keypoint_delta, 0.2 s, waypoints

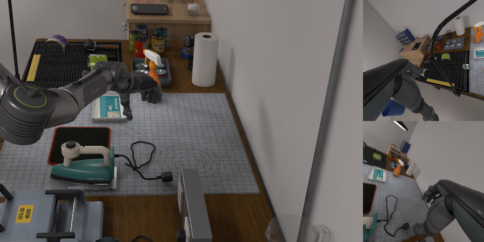R -92 793 1499, 11 96 27, 49 -29 82, 72, tips 18 11 148, 25 101 149, 5 101 149, -15 99 145, -33 101 130. L -791 656 2286, 0 100 0, -64 0 -77, 114, tips 18 13 147, 25 -124 148, 5 -124 149, -15 -125 145, -33 -123 122. Camera 1892, 3 49 87, 100 -5 0

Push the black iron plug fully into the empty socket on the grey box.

R495565522546497505518490500t500503500i500495500m500495500r500498500l500497500 L500500500500500500500500500
